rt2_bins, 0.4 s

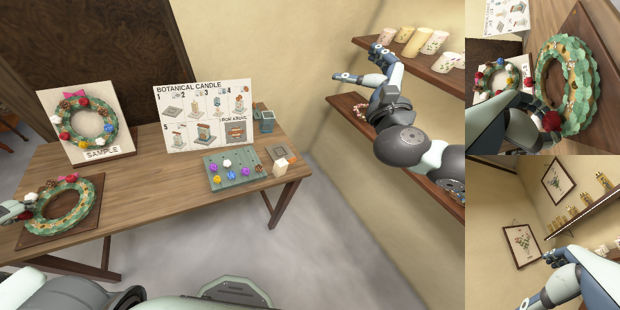R 554 -205 499, 80 60 0, 55 -74 39, 81, tips 13 -10 103, 18 89 104, 3 90 105, -11 90 102. L 281 737 72, 21 47 -86, -92 39 -1, 30, tips 13 -17 105, 21 -60 105, 6 -60 106, -9 -37 47. Base. Camera 129 12 674, 63 7 -77, 11 -99 0

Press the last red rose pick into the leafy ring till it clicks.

0 128 128 128 128 128 128 0 128 128 128 128 128 128 128 128 128 128 128 128 128 128 127 128 128 128 147 128 133 129 128 125 128 128 125 129 128 128 128 128 128 128
